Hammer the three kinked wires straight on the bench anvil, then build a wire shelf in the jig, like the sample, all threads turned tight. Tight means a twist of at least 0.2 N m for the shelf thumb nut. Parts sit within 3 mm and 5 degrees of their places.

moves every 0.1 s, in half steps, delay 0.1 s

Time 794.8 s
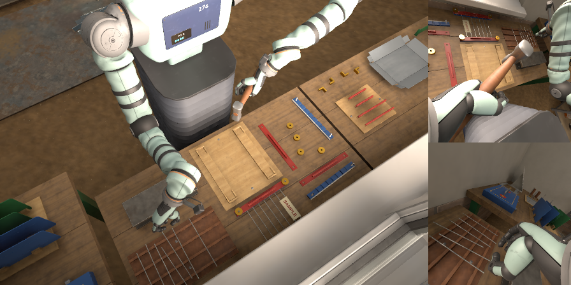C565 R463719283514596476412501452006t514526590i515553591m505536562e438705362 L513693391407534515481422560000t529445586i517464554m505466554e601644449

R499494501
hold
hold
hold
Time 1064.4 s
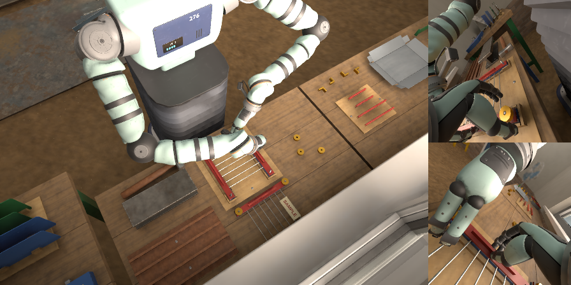C565 R534743357499600500585500552001t512533604i520546605m505547605e444691335 L520742376500600500555500583056t513495604i520427606m505427605e585683445

L504498475500488500500
L507498469500474500500
L499496469499474499500t500497500
L488498475499482499500
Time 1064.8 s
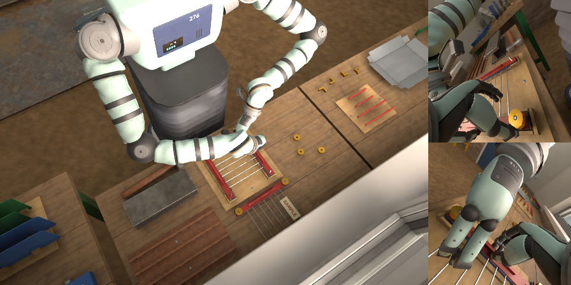C565 R534743357499600500585500552001t512533604i520546605m505546605e444691335 L521742369500600500543500590059t511499604i520427606m505427605e582687442

L478498485t502495501
L471496494t503494501
L471498507t506495501
L474498519t509497501
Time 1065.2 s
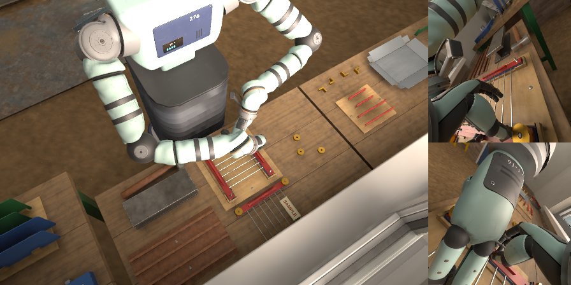C565 R534743357499600501585500552001t512533604i520546605m505546605e444691335 L516742367501600500541500591052t506491604i520427606m505427605e579691439

L485498528t510501501
L497500532t510506500
L510500529t506509500
L522500521t502510500
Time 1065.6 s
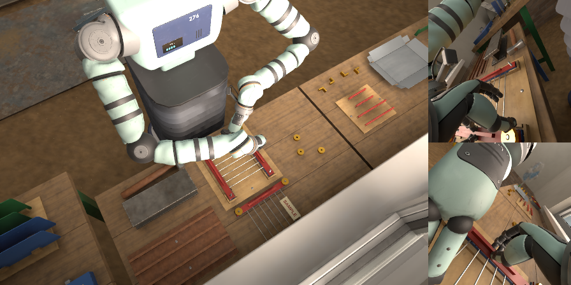C565 R534743357500600500585500552001t512533604i520546605m505547605e444691335 L515742372500600500540500591048t518487605i520427606m505427605e578692442

L525498507t497510500
L527498494500500500500t496509499
L523498484t494506499
L514498477t493502499
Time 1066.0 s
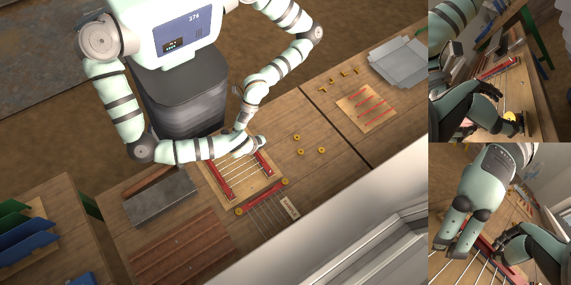C565 R534743357500600500585500552001t512533604i520546605m505546605e444691335 L520742372500600500540500592062t520502604i520427606m505427605e581688445

L501498475t492497500
L488498475t492494500
L478498482t495493500
L471496492t499493500
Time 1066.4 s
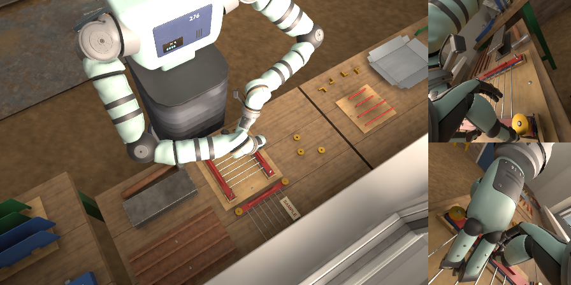C565 R534743357499600500585500552001t512533604i520546605m505546605e444691335 L520742367500600500540500592061t509500604i520427606m505427605e581688442

L470496506t503494501
L472498517t506496501
L480498526t510498501
L493498531t511503501
